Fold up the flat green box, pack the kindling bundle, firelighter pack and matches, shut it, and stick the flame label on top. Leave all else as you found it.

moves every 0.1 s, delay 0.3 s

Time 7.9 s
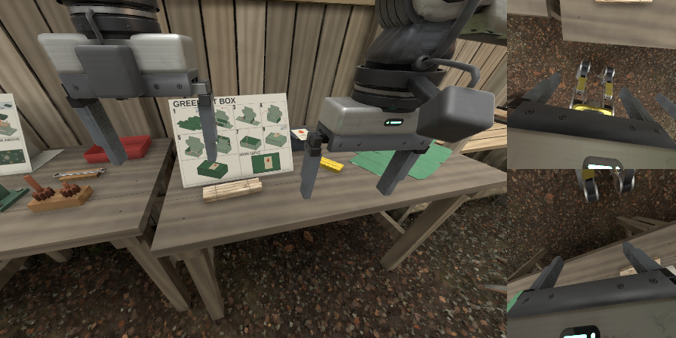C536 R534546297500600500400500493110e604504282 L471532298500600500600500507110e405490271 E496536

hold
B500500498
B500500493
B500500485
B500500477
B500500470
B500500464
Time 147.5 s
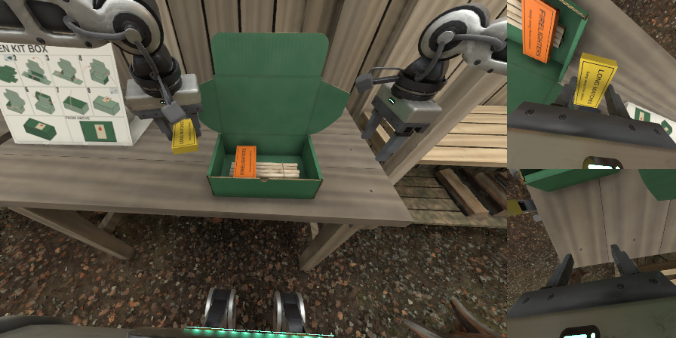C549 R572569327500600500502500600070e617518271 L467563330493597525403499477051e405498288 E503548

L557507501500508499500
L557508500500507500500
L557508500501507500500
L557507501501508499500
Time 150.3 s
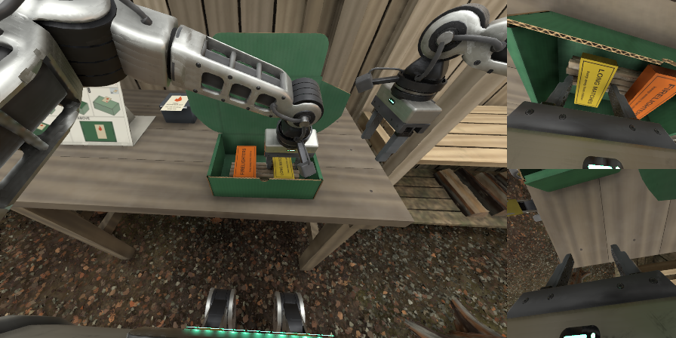C549 R572569327500600500502500600070e617518271 L520589330500597526400500502067e453510306 E503548

R482457531501503530496 L474450500501517496497
R481455531502503530500 L463456500501524495500
R484458528502503528500e490499513 L456462500502528494500
R491474517501502517500 L453465499503530493500
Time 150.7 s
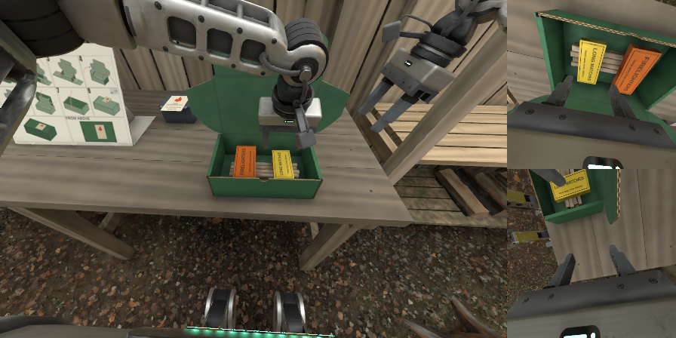C549 R565552340459591502506501600060e615518274 L514566330507596527401503515064e440500302 E503548

R497491506 L452465499503531493500
L452466498502531494500
L453467499502530494500
L453471505503531493500
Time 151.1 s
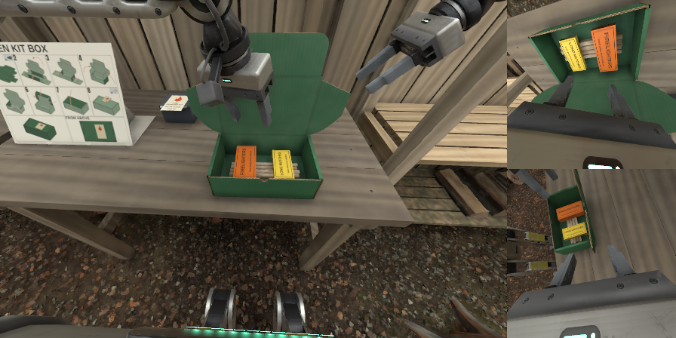C549 R560540348436577505508501600060e612518278 L494549330529593523418511557064e410502294 E503548

L454479512504532492497e475517484
L459491525507531491500
L464502536511529489500
L466511543512528488500
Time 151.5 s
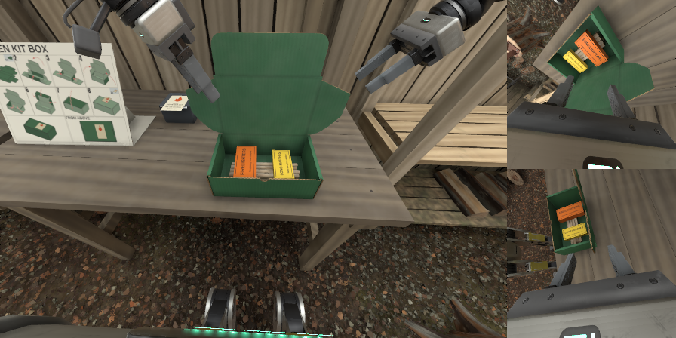C549 R560540348436577505509501600060e612518278 L473536332547588509455515588063e393510284 E503548

L469513543511525489500
L483510526507515494500
L496504508
L501500500501501501500
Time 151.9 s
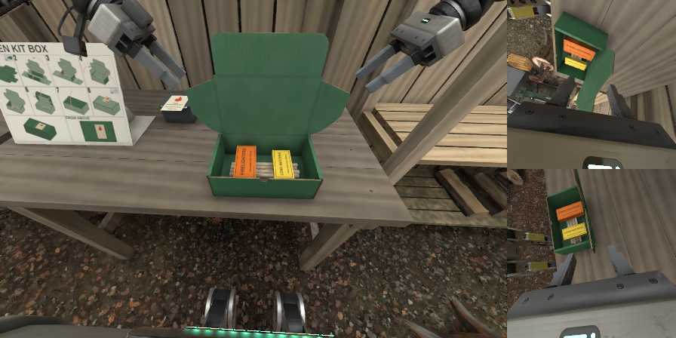C549 R560540348436577505509501600060e612518278 L457539349563577499497504600061e394519287 E503548

hold
hold
hold
hold
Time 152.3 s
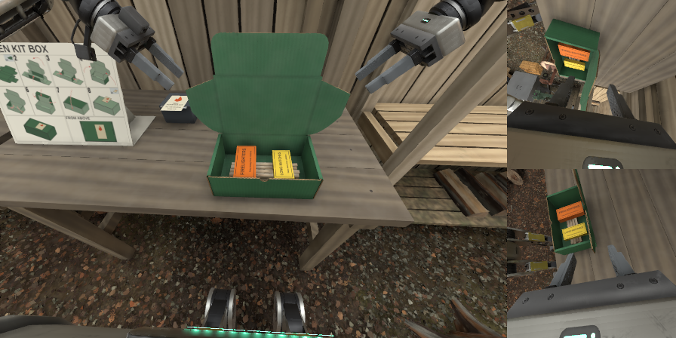C549 R560540348436577505509501600060e612518278 L456540351564577498501501600061e395520289 E503548

R488514501500501500492 L512513500500500500492
R476528502500501500484 L523527499500500500484
R473534503500501500500 L527533499
R475530502500502500460 L525530499501499500460
R485518500500501500460 L515518499501499500460
